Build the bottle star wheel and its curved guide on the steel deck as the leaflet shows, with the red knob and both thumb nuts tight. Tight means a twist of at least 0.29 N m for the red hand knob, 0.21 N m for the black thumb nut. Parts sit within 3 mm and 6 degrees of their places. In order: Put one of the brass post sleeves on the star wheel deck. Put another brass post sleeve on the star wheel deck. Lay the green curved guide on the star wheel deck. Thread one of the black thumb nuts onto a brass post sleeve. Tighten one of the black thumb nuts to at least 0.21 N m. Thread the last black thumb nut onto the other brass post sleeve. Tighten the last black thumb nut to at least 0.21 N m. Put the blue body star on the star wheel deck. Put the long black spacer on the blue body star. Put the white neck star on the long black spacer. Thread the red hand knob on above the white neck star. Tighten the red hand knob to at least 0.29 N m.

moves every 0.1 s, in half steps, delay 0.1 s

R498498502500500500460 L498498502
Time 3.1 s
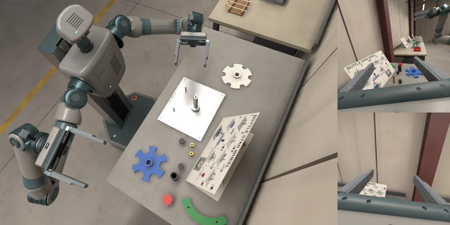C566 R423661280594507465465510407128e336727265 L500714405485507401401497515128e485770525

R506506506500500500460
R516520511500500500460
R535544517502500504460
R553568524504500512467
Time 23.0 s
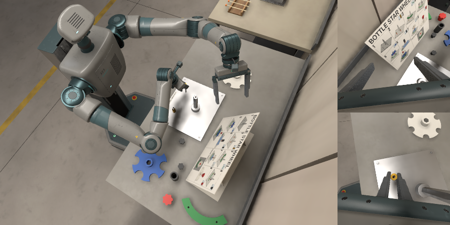C566 R492780416535589528563500422019e446755324 L547733365510587452402500479128e510716466

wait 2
R498498500
R500500500502500498500
R500504500
R498508500
R498510500
R498508500
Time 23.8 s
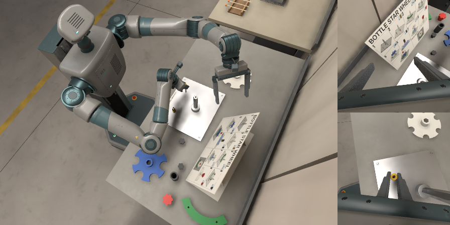C566 R492781416535589529563500422019e445756323 L547733365510587452402500479128e510716466

hold
hold
hold
hold
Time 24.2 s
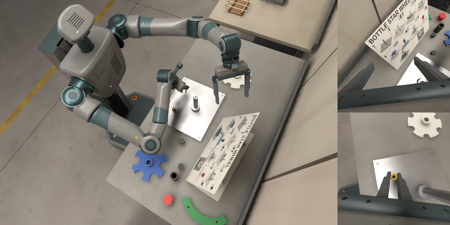C566 R492782416535589529563500422019e445757323 L547733365510587452402500479128e510716466

R496510500
R496524500
R496540500
R498548500
R498548500498500500500
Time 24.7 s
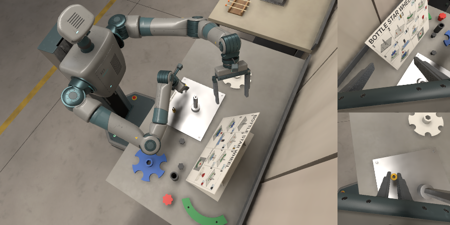C566 R492787416535589529563500422019e443760323 L547733365510587452402500479128e510716466

R496544500
R496534500
R496524500500500502517
hold
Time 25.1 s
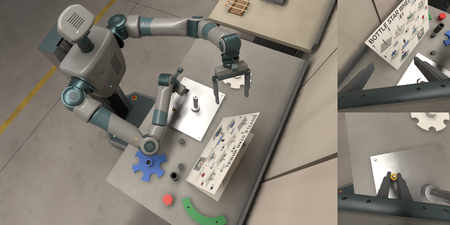C566 R492794416535589528563500422027e441764323 L547733365510587452402500479128e510716466

hold
R498500500
hold
hold
R498480500 L498480500
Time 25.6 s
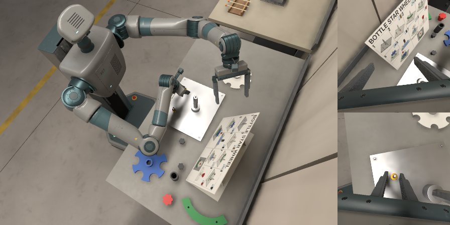C566 R492795416534590529563501422036e441764323 L547733365510587452402500479128e510716466

R498456500 L498460500
R498422500 L498434498
R498400492500498500500 L496418498
R501408458498492500500 L498416496
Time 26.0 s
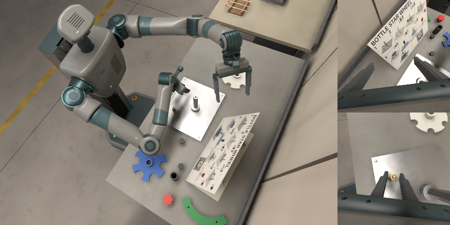C566 R492785416534589529563501422036e444758323 L547725365510587452402500479128e509710464

R505430418498488500500 L496426498
R505456394498484500500 L498444498
R506472390500484500500 L498458498
R505480404500486500500
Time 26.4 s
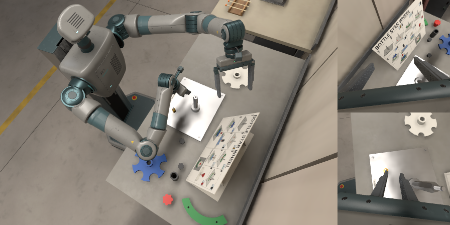C566 R493776401532590530569500428036e440751311 L547715365510587452402500479128e508702461

R505482420498490500500 L496486500
R502486442498492500500
R501488460
R501492478
